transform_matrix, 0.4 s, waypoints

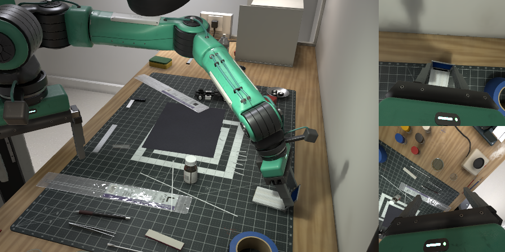R 625 117 1036, 0 0 -100, 0 -100 0, 110. L 716 629 809, 33 32 -89, 62 -78 -5, 55. Camera 1121 107 1388, -73 42 -54, 49 87 1
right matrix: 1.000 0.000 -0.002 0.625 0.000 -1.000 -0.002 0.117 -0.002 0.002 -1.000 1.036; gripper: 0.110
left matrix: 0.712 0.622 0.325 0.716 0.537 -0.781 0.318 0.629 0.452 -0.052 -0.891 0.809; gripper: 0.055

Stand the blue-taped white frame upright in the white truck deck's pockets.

right matrix: 1.000 0.000 -0.001 0.624 0.000 -1.000 -0.001 0.117 -0.001 0.001 -1.000 1.036
left matrix: 0.702 0.616 0.358 0.716 0.552 -0.788 0.272 0.631 0.449 0.006 -0.893 0.807; gripper: 0.047
